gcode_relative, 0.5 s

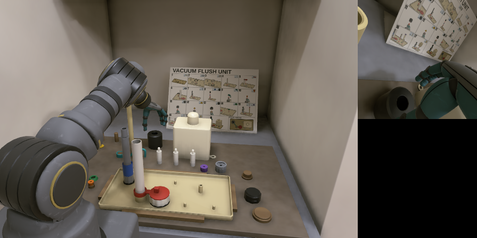R 681 -18 111, -1 0 -100, 73 -68 0, 69, tips 13 -1 105, 17 80 106, 3 80 105. Base. Camera -222 -237 541, 91 12 -40, 13 -99 0

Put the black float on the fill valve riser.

G91 G1 X-1.9 Y0.5 Z-32.6 A0.4 B-0.3 C0.5 S65.8
M100 (thumb) -0.1 1.9 0.0
M100 (middle) 0.0 -2.9 -0.2
